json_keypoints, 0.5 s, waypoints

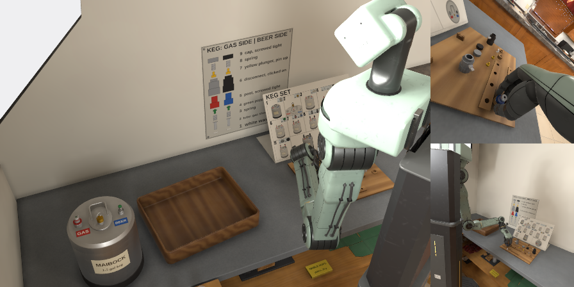R 291 -419 794, 0 0 -100, -63 -78 0, 22, tips 20 35 149, 31 76 150, 8 76 150, -14 48 80. Base. Camera -234 819 2115, 51 -58 -64, -76 -64 -3
{"arm": {"points": [291.0, -419.0, 913.5, 304.1, -402.6, 793.5, 277.5, -435.5, 793.5], "thumb": [19.7, 34.5, 148.5], "index": [30.7, 76.2, 150.1], "middle": [8.0, 75.8, 149.9], "ring": [-13.6, 48.2, 79.7]}, "base": [0.0, 0.0, 0.000]}

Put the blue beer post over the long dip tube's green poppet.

{"arm": {"points": [290.9, -419.1, 913.6, 298.0, -410.3, 793.6, 283.6, -428.0, 793.6], "thumb": [20.5, 49.5, 144.9], "index": [29.8, 67.2, 148.4], "middle": [8.0, 67.3, 147.1], "ring": [-13.7, 48.2, 75.7]}, "base": [0.6, 0.0, 0.000]}
